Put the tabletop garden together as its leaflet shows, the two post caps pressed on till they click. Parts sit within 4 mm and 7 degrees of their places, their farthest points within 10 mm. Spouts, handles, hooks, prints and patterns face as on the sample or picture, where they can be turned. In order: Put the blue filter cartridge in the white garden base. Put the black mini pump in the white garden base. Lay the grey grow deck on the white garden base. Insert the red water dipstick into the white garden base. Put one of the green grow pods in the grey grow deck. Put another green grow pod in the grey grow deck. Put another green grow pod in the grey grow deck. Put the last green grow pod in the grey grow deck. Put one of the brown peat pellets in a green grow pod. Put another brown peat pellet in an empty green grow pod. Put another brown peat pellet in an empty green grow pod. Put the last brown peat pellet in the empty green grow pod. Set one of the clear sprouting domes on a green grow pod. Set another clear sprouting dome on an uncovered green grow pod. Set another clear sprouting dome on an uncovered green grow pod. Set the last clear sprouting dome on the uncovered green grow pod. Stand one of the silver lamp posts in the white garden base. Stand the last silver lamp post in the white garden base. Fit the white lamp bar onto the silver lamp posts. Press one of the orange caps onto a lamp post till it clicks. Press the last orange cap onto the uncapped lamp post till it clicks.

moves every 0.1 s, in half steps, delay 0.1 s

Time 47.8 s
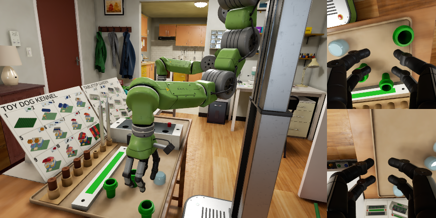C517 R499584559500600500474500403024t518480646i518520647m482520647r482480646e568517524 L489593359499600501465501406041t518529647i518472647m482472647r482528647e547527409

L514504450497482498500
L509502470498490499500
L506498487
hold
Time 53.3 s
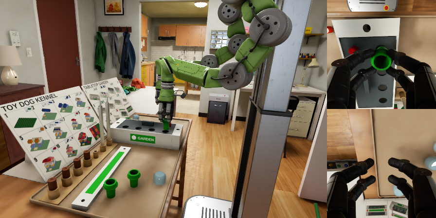C517 R499584559500600500474500403024t518480646i518520647m482520647r482480646e568515524 L506580465500600499473499404021t519517646i518480647m482483646r482517646e565520416

L500508500t499493497i500513495m500510496
L497520501
L497526501
L500526500
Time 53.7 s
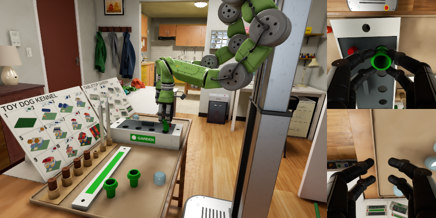C517 R499584559500600500474500403024t518480646i518520647m482520647r482480646e568515524 L505584466500600499473499404021t519517646i518480647m482483646r482517646e564522416

L501524498
L503524499
L503522499
L503522499
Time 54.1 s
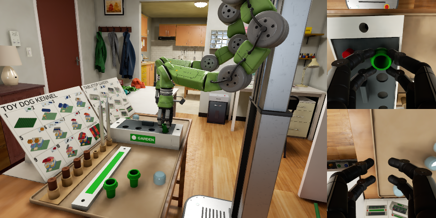C517 R499584559500600500474500403024t518480646i518520647m482520647r482480646e568515524 L505589466500600499473500404021t519517646i518480647m482483646r482517646e564523417

L501520498
L501514498
L500506500
hold
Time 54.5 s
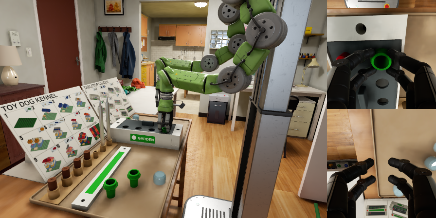C517 R499584559500600500474500403024t518480646i518520647m482520647r482480646e568515524 L505593466500600500473500404021t519517646i518480647m482483646r482517646e564524417

hold
L504498498
L505498496t499496499i500508497m500505498r500493498
Lt499503500i500501499m500497499r500502499
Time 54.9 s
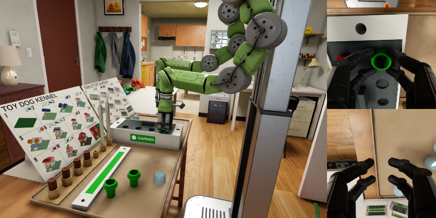C517 R499584559500600500474500403024t518480646i518520647m482520647r482480646e568516524 L506593465500600499473500404021t519517646i518480647m482483646r482517647e565524416

L501498498t500508500i500495499m500492500r500508500
Lt500508500i500494500m500491500r500509500
Lt500506501m500493501
L500496500
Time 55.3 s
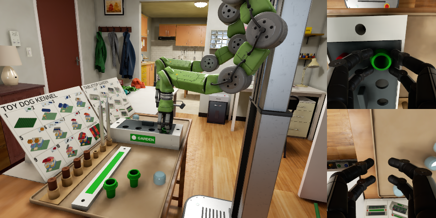C517 R499584559500600500474500403024t518480646i518520647m482520647r482480646e568515524 L505593465500600499473500404034t519525646i518476646m482475646r482525646e565524416

L499486502t500503500i500496500m500496500r500504500
L498474499m500497500
L493464481r500502500e507498497
L487462459501498498500e512496496
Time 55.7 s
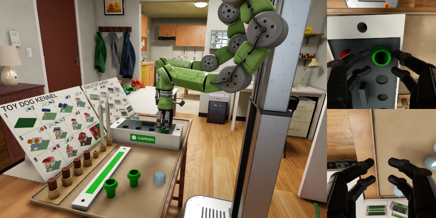C517 R499584559500600500474500403024t518480646i518520647m482520647r482480646e568516524 L504588464500600500473500404040t519528646i518472647m482472646r482528647e565523416

L479474435500496500500e518496497
L471490414500494500500e522498499
L468504403500492500500e517504506
L468512400500490500500
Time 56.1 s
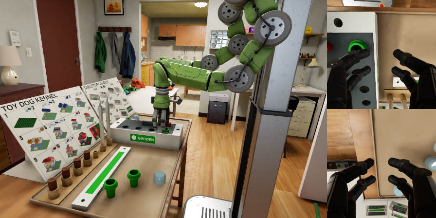C517 R499584559500600500474500403024t518480646i518520647m482520647r482480646e568516524 L497585444501600501478501402040t519528646i518472646m482472646r482528647e569523416

L468516400497488501500
L465516401497488501500
L466516399499488502500
L466516399499488502500
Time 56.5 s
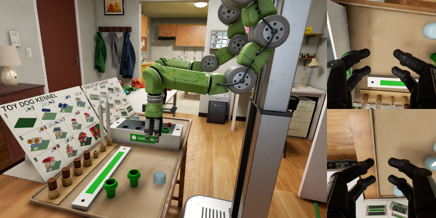C517 R499584559500600500474500403024t518480646i518520647m482520647r482480646e568516524 L491588425501600501486502401040t519528646i518472646m482472646r482528647e567524420

L466516399497488501500
L468516400497488501500
L468516400497488501500
L467516405497490501500
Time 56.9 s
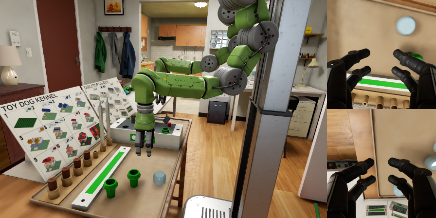C517 R499584559500600500474500403024t518480646i518520647m482520647r482480646e568516524 L483592403501600501495501400040t519528646i518472646m482472646r482528647e558526420

L470512418497492501500
L477510434497494501500
L486506454
L493502472499498502500
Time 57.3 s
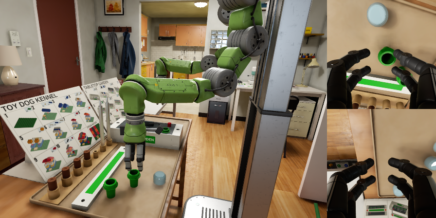C517 R499584559500600500474500403024t518480646i518520647m482520647r482480646e568516524 L478594388501600501500501400040t519528646i518472646m482472646r482528647e550526416

L497500489
hold
L502498501
hold
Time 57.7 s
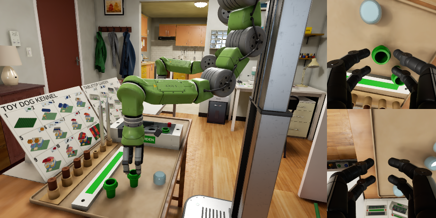C517 R499584559500600500474500403024t518480646i518520647m482520647r482480646e568516524 L478594387500600501500501400040t519528646i518472646m482472646r482528647e549526416

L500500500
L497514501
L497528501497502501500
L500530500
L502524501
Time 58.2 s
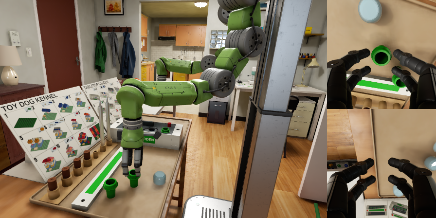C517 R499584559500600500474500403024t518480646i518520647m482520647r482480646e568516524 L477599387500600500499500400040t519528646i518472646m482472646r482528647e548527416

L500512500
hold
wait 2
Lt500495500i500505500m500505500r500495500
Lt500489500i500511500m500511500r500489500
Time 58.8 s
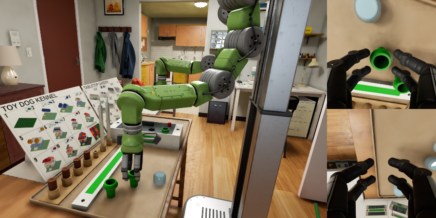C517 R499584559500600500474500403024t518480646i518520647m482520647r482480646e568516524 L477601387500600499499499400040t519528646i518472646m482472646r482528647e548528415

Lt500488500i500512500m500512500r500488500
Lt500492500m500508500r500492500
Lt500496499i500506498m500506498r500494498
Lt500493497i500511496m500510496r500490496
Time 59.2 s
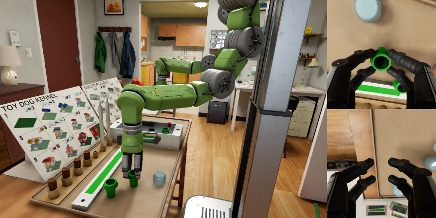C517 R499584559500600500474500403024t518480646i518520647m482520647r482480646e568516524 L477601387500600499499499400021t519518647i518481647m482481647r482518647e548528415

Lt500490496i500515494m500515494r500486494
hold
L503492502t500493498i500512496m500511496r500488496
L502480504t499493497r500489496
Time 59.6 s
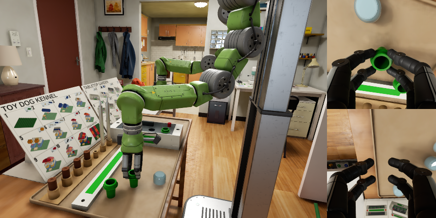C517 R499584559500600500474500403024t518480646i518520647m482520647r482480646e568516524 L477601387500600499499499400020t519517646i518481647m482482646r482518646e548528416

L505472519
L509466543
L512468568
L514468588t499492497i500514495m500513495r500487495
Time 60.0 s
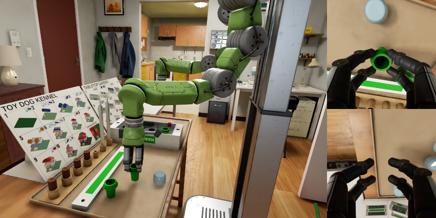C517 R499584559500600500474500403024t518480646i518520647m482520647r482480646e568516524 L478595394500600499499499400020t519517646i518481647m482482646r482518646e552526418

L516470597t500491496i500515494m500514494r500485494
L516472599t500490496i500517493m500516494r500484494
L516474599
Re500498500 L515476601503498499500e513498501
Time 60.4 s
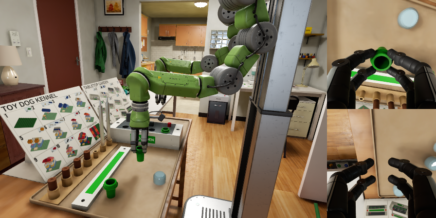C517 R499584559500600500474500403024t518480646i518520647m482520647r482480646e568516524 L481588418500600499499499400020t520517646i518481647m482483646r482518646e559524420

L515476598
L515476601
L515474601
L515474601
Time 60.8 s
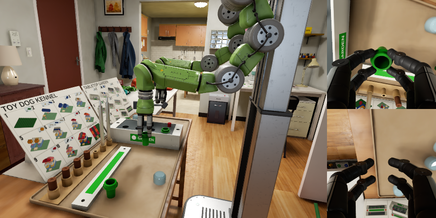C517 R499584559500600500474500403024t518480646i518520647m482520647r482480646e568516524 L484582440500600499500499400020t520517646i518481647m482483646r482518646e559523420

L515476601
L515480598
L515486589
L512494576
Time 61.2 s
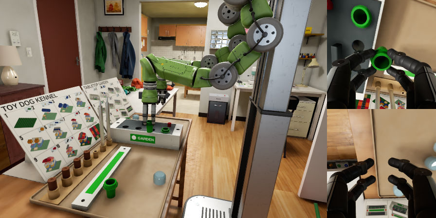C517 R499584559500600500474500403024t518480646i518520647m482520647r482480646e568516524 L487578459500600499500499400020t520517646i518481647m482483646r482518646e554521423

L507502554
L505508529t499491497i500515495m500513495r500486495
L504510512t499493498i500513496m500511496r500488496
Li500512496m500510496r500489496
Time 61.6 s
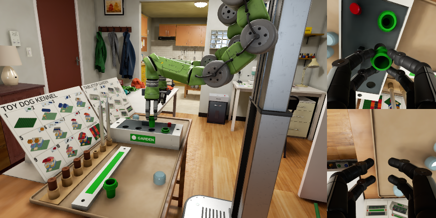C517 R499584559500600500474500403024t518480646i518520647m482520647r482480646e568516524 L488580469500600499500499400020t520517646i518481647m482483646r482518646e552521426

hold
L501498498502500501500
hold
hold
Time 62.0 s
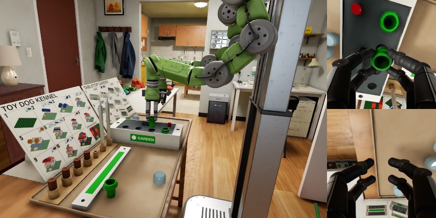C517 R499584559500600500474500403024t518480646i518520647m482520647r482480646e568516524 L488580469500600500500500400020t519517646i518481647m482483646r482518646e552521426

L501510498
L501520498
L501526498
L500526500
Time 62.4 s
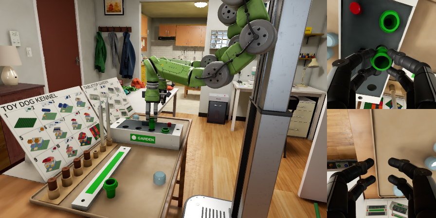C517 R499584559500600500474500403024t518480646i518520647m482520647r482480646e568516524 L488584469500600500500500400020t519517646i518481647m482483646r482518646e552522426

L500526500
L501524498
L504524498
L501522498
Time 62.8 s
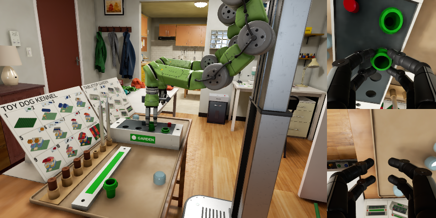C517 R499584559500600500474500403024t518480646i518520647m482520647r482480646e568516524 L488589469500600500500500400020t519517646i518481647m482483646r482518646e552523426

L501518498
L503514499
L503508499
hold
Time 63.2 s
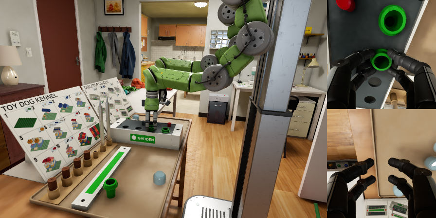C517 R499584559500600500474500403024t518480646i518520647m482520647r482480646e568516524 L488593469500600500500500400020t519517646i518481647m482483646r482518646e552524426

hold
hold
L501496498t499497499i500508497m500506498r500493498
Lt499503500i500500499m500498500r500501500
Lt499508500i500494499m500492500r500507500
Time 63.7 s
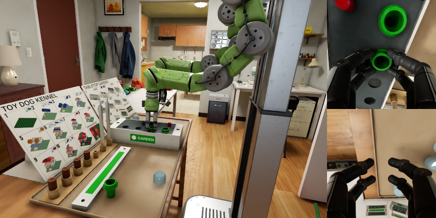C517 R499584559500600500474500403024t518480646i518520647m482520647r482480646e568516524 L488592469500600500500500400020t519518646i518481647m482483646r482518647e552524426

Lt499508500i500493500m500491500r500508500
Lt500506500
L502496501t500502500r500503500
L502482501t500503500i500496500m500493501r500504500
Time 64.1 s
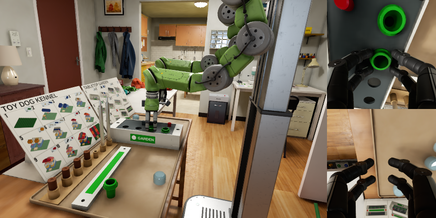C517 R499584559500600500474500403024t518480646i518520647m482520647r482480646e568516524 L488592469500600500500500400035t519526646i518475647m482476646r482526647e552524426

L501466498m500493501r500503500
L499452483m500496500
L491444464m500499500
L482458437m500501500
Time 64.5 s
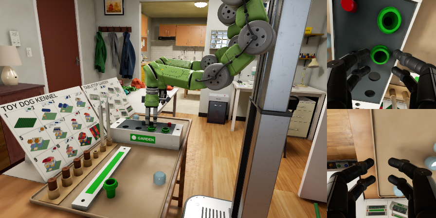C517 R499584559500600500474500403024t518480646i518520647m482520647r482480646e568516524 L488584467500600500500500400040t518528646i518472646m482470647r482528647e553521424

L477480415
L474498402
L471510395
L469518394
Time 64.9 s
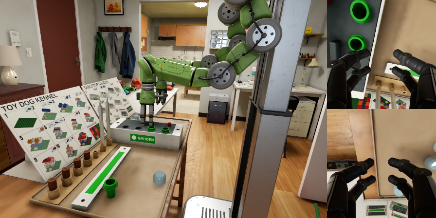C517 R499584559500600500474500403024t518480646i518520647m482520647r482480646e568516524 L481581445500600501500501400040t518528646i518472646m482471647r482528647e555522422

L469518394
L471518395
L471520395
L469520394
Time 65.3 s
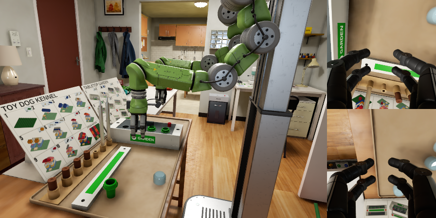C517 R499584559500600500474500403024t518480646i518520647m482520647r482480646e568516524 L475585425500600501500501400040t518528646i518472646m482471647r482528647e552523420

L469518394
L471518395
L469518394
L471518395
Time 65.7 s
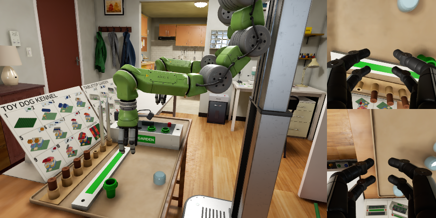C517 R499584559500600500474500403024t518480646i518520647m482520647r482480646e568516524 L468589399500600501500501400040t518528646i518472646m482471647r482528647e543524416

L471518398497502501500
L474516409
L476512424
L484508446
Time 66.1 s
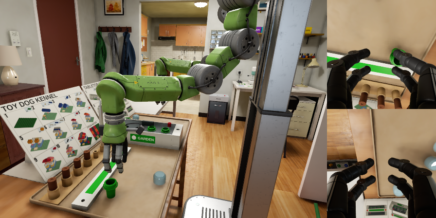C517 R499584559500600500474500403024t518480646i518520647m482520647r482480646e568516524 L463593381500600501499501400040t518528646i518472646m482471647r482528647e532523408

L490504466
L498502485
hold
L502498501
